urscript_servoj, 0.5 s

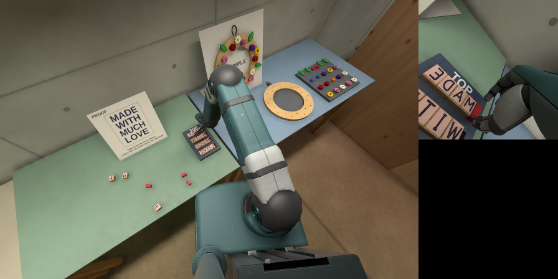R joints -16 66 100 -26 -13, 599 161 55, 8 -12 -99, 89 45 2, 20, tips 15 22 124, 15 71 126, 6 43 73. Torso joints 831. Base. Camera 5 167 945, 48 -4 -87, -8 -100 0
servoj([-0.2774, 1.1574, 1.7510, -0.4455, -0.2341])
rq_move(203)
set_thumb([0.015, 0.022, 0.124])
set_index([0.015, 0.071, 0.126])
set_middle([0.006, 0.043, 0.073])
set_torso([0.831])
set_base([0.000, 0.000, 0.0000])

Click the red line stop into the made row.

servoj([-0.2864, 1.2264, 1.7581, -0.7110, -0.2459])
rq_move(204)
set_thumb([0.015, 0.023, 0.124])
set_middle([0.006, 0.043, 0.075])
set_base([0.000, 0.000, 0.0003])
